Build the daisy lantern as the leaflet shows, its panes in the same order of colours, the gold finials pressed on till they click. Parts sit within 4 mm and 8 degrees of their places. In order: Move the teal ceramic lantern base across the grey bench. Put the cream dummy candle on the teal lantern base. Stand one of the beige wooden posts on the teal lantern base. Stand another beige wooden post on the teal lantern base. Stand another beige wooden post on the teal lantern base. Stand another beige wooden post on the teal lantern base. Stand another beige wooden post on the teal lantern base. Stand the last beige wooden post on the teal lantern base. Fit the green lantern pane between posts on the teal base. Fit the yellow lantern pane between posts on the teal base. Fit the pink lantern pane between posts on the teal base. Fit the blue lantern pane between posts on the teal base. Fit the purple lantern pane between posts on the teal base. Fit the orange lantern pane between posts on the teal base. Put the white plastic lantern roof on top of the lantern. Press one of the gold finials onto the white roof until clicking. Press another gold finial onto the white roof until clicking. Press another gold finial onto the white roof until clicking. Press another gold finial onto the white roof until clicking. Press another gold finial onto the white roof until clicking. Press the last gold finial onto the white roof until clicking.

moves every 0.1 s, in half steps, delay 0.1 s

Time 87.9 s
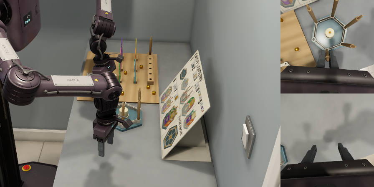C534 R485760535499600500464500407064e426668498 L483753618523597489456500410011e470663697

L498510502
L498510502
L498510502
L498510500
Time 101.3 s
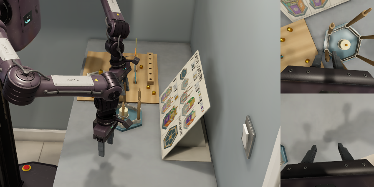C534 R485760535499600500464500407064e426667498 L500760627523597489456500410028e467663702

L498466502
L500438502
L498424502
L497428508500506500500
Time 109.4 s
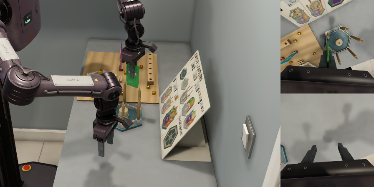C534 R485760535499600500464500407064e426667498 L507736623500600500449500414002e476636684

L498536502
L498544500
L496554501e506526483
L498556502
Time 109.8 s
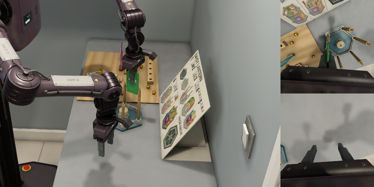C534 R485760535499600500464500407064e426667498 L507745623500600500449500414002e477641682

L498554500
L498548502
L498540502
L498528502
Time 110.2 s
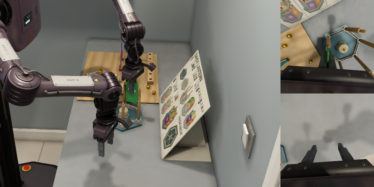C534 R485760535499600500464500407064e426668498 L507758623500600500450500414002e478648679

L498522502
L498516502
L498514502
L498510502
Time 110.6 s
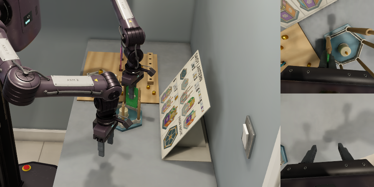C534 R485760535499600500464500407064e426668498 L507763623500600500450500414002e478651678

L498508502
hold
hold
hold
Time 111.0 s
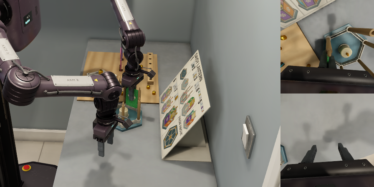C534 R485760535499600500464500407064e426668498 L507765623500600500450500414002e478652677

L498502502500500500526
hold
hold
hold
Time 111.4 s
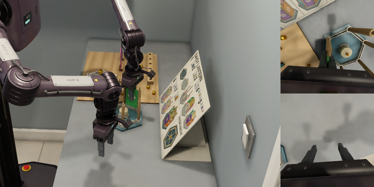C534 R485760535499600500464500407064e426668498 L507765623500600500450500414004e478652677

hold
hold
L498488502
L498458502e501474504
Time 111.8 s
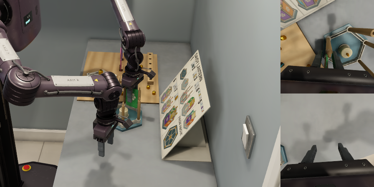C534 R485760535499600500464500407064e426668498 L507765623500600500449500414028e478653677

L497428504e500454514
L499412510500502500500e497448522
L499414524500508500500e493450533
L501430555500518500500
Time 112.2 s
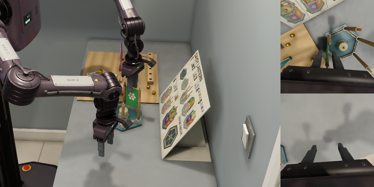C534 R485760535499600500464500407064e426667498 L507750624501600500448500414028e478644681

L499456585500526500500
L500482601500528500500
L501498609500528500500e469486566
L501502611502528500500e468486560
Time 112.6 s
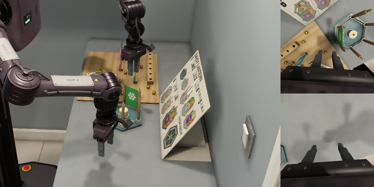C534 R485760535499600500464500407064e426667498 L508742643501600500433500426028e472636696

L501500609502528500500e463504564
L501500607500530500500e456518569
L501502611500530500500e455520560
L501502611500528500500e457512551
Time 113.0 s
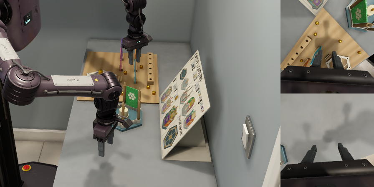C534 R485760535499600500464500407064e426667498 L509743667501600500418500442028e463637712

L501502609502528500500e460516543
L501500607502530500500e460516539
L501500609500530500500
L501500609500530500500
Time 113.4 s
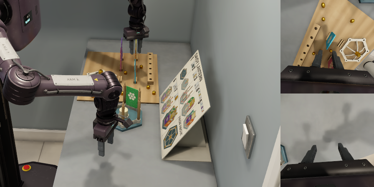C534 R485760536499600500464500407064e426667498 L509743691500600500408500462028e452640723

L501500609502530500500
L499502607502528500500
L502500605502528498500
L502502603500528498500
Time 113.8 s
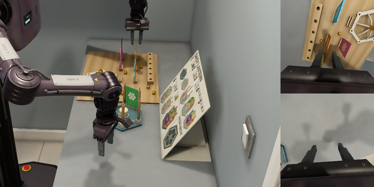C534 R485760536499600500464500407064e426668498 L510744716500600500402500482028e445641729

Re503504505 L501508593500526500500e500518500
L500528575502520500500
L497548552502512500500
L499562524
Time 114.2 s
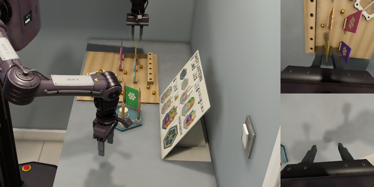C534 R485760536499600500464500407064e426668498 L511749735500600500400500499028e444644730

L499566506
L498556500
L498542498500500498500
L498530498
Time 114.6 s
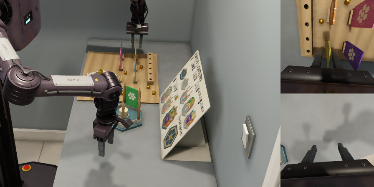C534 R485760536499600500464500407064e426668498 L511762737500600500400500500028e449649726

L496520497
hold
L498500498
hold
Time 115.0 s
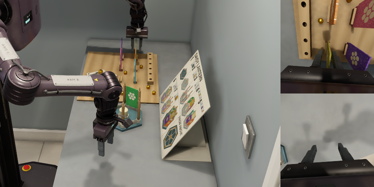C534 R485760536499600500464500407064e426668498 L511766737500600500400500500028e450652725

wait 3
L496496497
L497496495
hold
hold
L496496499500500500472
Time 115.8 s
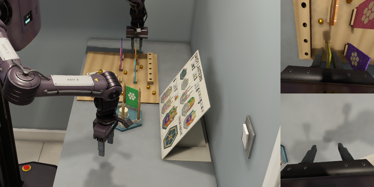C534 R485760536499600500464500407064e426668498 L511766736500600500400500500028e450652725

hold
hold
L498498498
hold
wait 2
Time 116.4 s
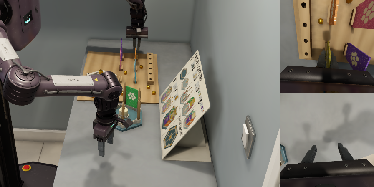C534 R485760536499600500464500407064e426668498 L511766736500600500400500500002e450652725

hold
hold
L496474497
L497442495
L498416486
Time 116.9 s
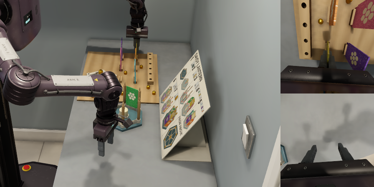C534 R485760536499600500464500407064e426668498 L511763736500600500400500500002e448649727

L496404473
L498402459
L499410451
L501432436
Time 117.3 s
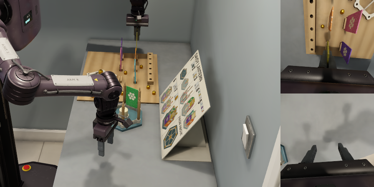C534 R485760536499600500464500407064e426668498 L511742730501600500400501500002e441643731

L501454421
L501472407
L500484395e531490480
L499492391e538488475
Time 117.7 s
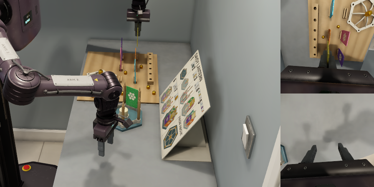C534 R485760536499600500464500407064e426668498 L511734715500600500400500500002e442642730

Re506494501 L501492389
L501492389
L501492389
L501492391
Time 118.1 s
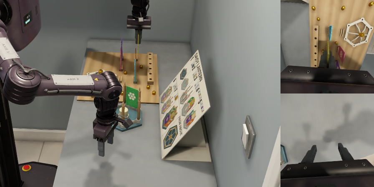C534 R485760536499600500464500407064e427667498 L512732691500600500400500500002e450640725

L501492391e554490447
L501492391e555486439
L501490389e554486433
L499492391e553480422
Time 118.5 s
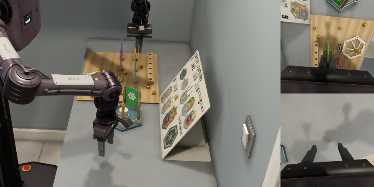C534 R485760536499600500464500407064e427667498 L513731664500600500400500500002e464637711

L501492391e550482418
L503492393
L501494393
L501494393e536490402
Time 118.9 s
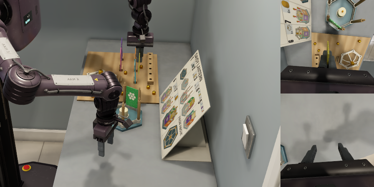C534 R485760535499600500464500407064e427667498 L514730643500600500400500500002e471635698

L500494397e527484403
L501494407
L499498421
L500502439
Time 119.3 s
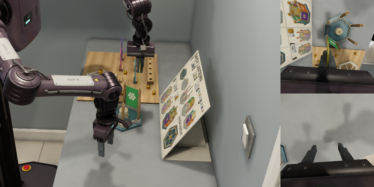C534 R485760535499600500464500407064e427667498 L514729620500600500400500500002e477633679

L500506456
L500510474
L497512490
L498508500
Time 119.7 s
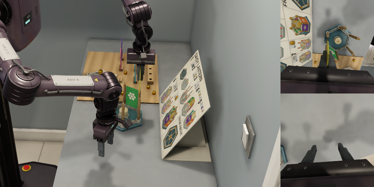C534 R485760535499600500464500407064e427667497 L515731609500600500400500500002e479636669

hold
L497500504
hold
hold
hold
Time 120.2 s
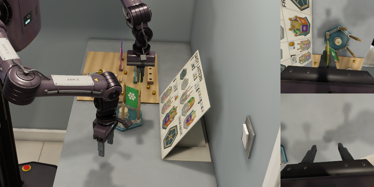C534 R485760535499600500464500407064e427667497 L515732609500600500400500500002e479636669

hold
L499500506
hold
hold
hold
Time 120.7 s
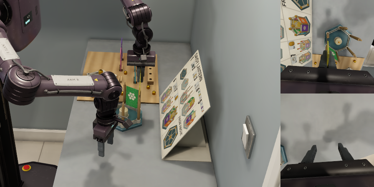C534 R485760535499600500464500407064e427667498 L515732609500600500400500500002e479636669

L498510502500502500500
L498522502
L498530502
L498534502
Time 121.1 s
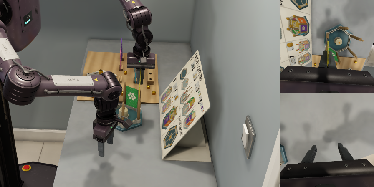C534 R485760535499600500464500407064e427667498 L515736609500600500400500501002e479638668

L498538502
L498538502
L498544502
L497552504
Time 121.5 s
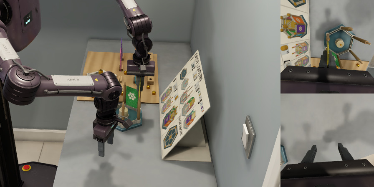C534 R485760535499600500464500407064e427667498 L515746609500600500400500501002e479644666

L496556501e499530478
L498554502
L500548502
L497540504
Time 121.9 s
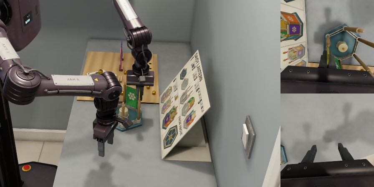C534 R485760535499600500464500407064e427667498 L515757609500600500400500501002e479649664

L497528504
L498520502
L498516502
L497514504
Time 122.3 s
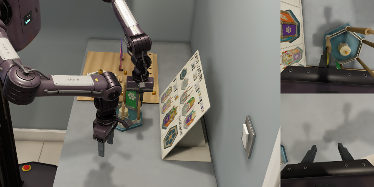C534 R485760535499600500464500407064e427667498 L515763609500600500400500501002e478653662

L497512504
L498508502
hold
hold
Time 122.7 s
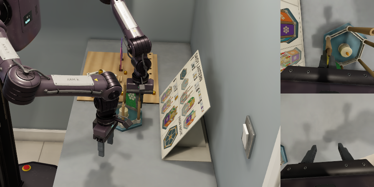C534 R485760535499600500464500407064e427667498 L515765609500600500400500501002e478655661

L498502502500500500526
hold
hold
hold
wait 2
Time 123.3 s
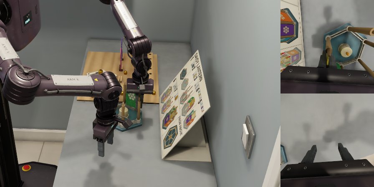C534 R485760535499600500464500407064e427667498 L515765609500600500400500501012e478656661

hold
hold
L496492501
L498464502
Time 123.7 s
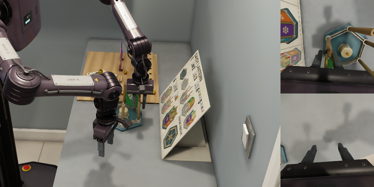C534 R485760535499600500464500407064e427667498 L515766609500600500400500501028e478655661

L497434504
L497414510
L493410519e506442529
L487426549
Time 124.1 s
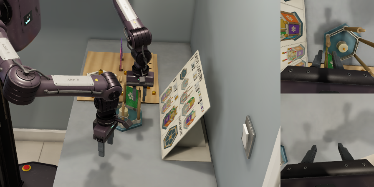C534 R485760535499600501464500407064e427667498 L515753609500600500400500501028e479648665

L479450580
L476478600
L475494610
L473502611
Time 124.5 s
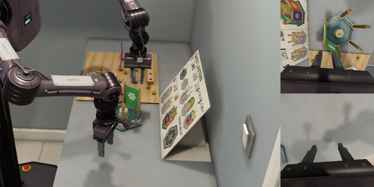C534 R485760535499600501464500407064e427667498 L511742624500600500400500501028e477639682

L473502609e466492584
L473502607e461490579
L473502605e455494579
L473502607e449500576
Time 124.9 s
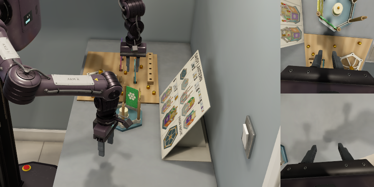C534 R485760536499600500464500407064e427667498 L506742648500600500400500501028e469637703

L473502609e446500567
L473502609e438510568
L475500608e435522564
L473500607e434514556
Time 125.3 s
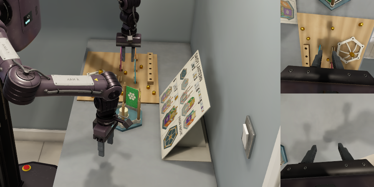C534 R485760536499600500464500407064e427667498 L500743675500600500400500501028e451640724

L473502607e430516551
L474504603e434522541
L475508597
L481522580
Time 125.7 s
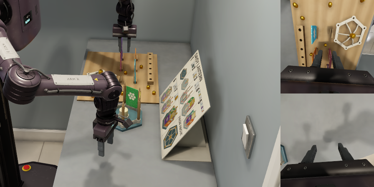C534 R485760536499600500464500407064e427667498 L495744696500600500400500501028e439642732

L486542559
L492560531
L496568512
L498560500
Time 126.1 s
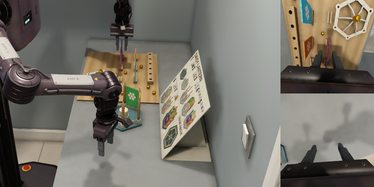C534 R485760536499600500464500407064e427667498 L492753709500600500400500501028e434645735

L496548497
L496534497
L496522499
L498510500
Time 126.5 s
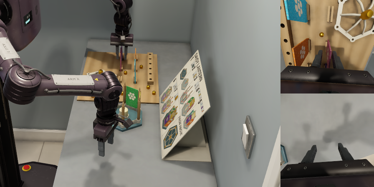C534 R485760536499600500464500407064e427667498 L492764710500600500400500501028e439647732

hold
hold
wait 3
L499496496
L497496494
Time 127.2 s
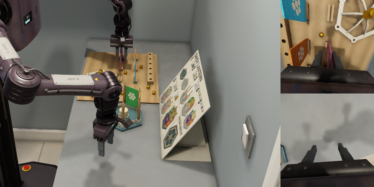C534 R485760536499600500464500407064e427667498 L492766710500600500400500501028e439648732

hold
hold
hold
L498498500500498500472
hold
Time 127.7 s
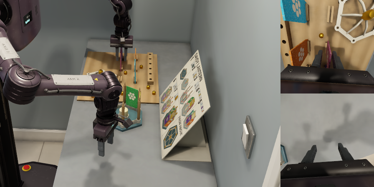C534 R485760536499600500464500407064e427667498 L492766709500600500400500501028e439648732

hold
hold
hold
hold
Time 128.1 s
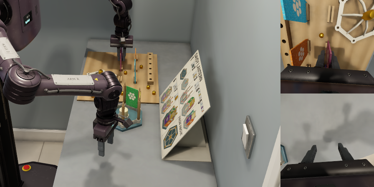C534 R485760536499600500464500407064e427667498 L492766709500600500400500500007e439648732

hold
hold
L499484496
L499454494
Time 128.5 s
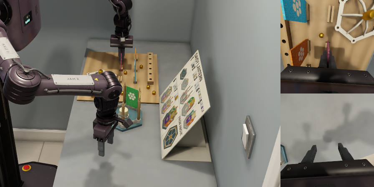C534 R485760536499600500464500407064e427667498 L492766709500600500400500500002e439648732

L501434480502504500500
L503438450502512500500
L507448422500520500500
L511456407500526500500
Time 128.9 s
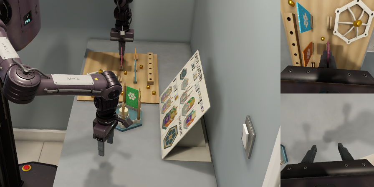C534 R485760536499600500464500407064e427667498 L493753702500600500400500506002e437646733

L512458399500528500500
L510460396500528500500
L510460396500528500500
L510460396500528500500
